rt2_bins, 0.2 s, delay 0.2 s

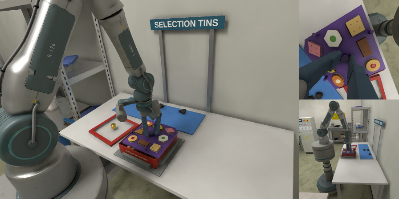R 390 -158 99, 0 0 -100, -53 85 0, 23. Base. Camera -177 -444 611, 80 37 -48, 36 -93 -11

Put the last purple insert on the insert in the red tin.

0 129 133 125 128 128 128 204 128 128 128
